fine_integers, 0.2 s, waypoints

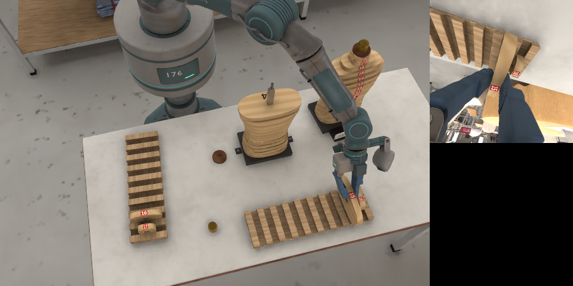R 731 405 103, 50 -4 -87, 8 100 -1, 17. Base. Camera 1059 -86 1283, -47 10 -88, 29 96 -5
73123,40480,10281,987,26187,-356,1729,0,0,0

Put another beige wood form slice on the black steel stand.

71550,40106,14469,2378,25617,-534,44,13,-22,-1
